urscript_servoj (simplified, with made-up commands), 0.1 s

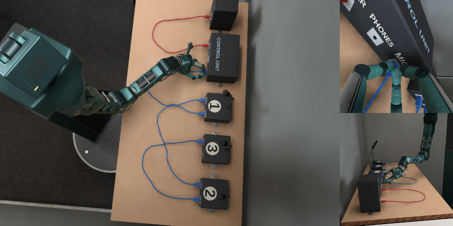R joints -67 11 88 3 -51 85, 371 459 49, 80 32 -51, 56 -71 43, 6, tips 0 -16 151, -2 -1 142, -13 8 151. Torso joints 682. Base. Camera 483 -72 1487, -10 18 -98, 87 49 0
servoj([-1.1623, 0.1950, 1.5373, 0.0565, -0.8871, 1.4917])
rq_move(245)
set_thumb([0.000, -0.016, 0.151])
set_index([-0.002, -0.001, 0.142])
set_middle([-0.013, 0.008, 0.151])
set_torso([0.682])
set_base([0.000, 0.000, 0.0000])

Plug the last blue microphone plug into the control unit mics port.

servoj([-1.1666, 0.1931, 1.5332, 0.0489, -0.8806, 1.4971])
rq_move(216)
set_thumb([0.000, 0.013, 0.132])
set_index([-0.019, -0.010, 0.128])
set_middle([0.021, -0.012, 0.122])
